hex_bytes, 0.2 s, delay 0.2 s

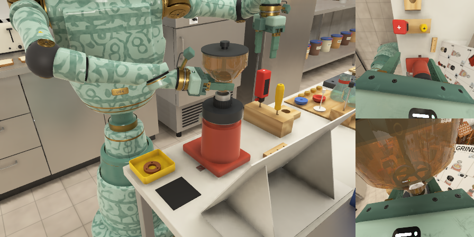R 136 313 773, 98 18 13, 13 0 -99, 52. L 295 273 949, 0 100 -2, 36 -2 -93, 72. Base. Camera 1374, -2 49 87, 100 3 0

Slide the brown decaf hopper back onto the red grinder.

7E880480B8008008009FA800800800800800800575800800800
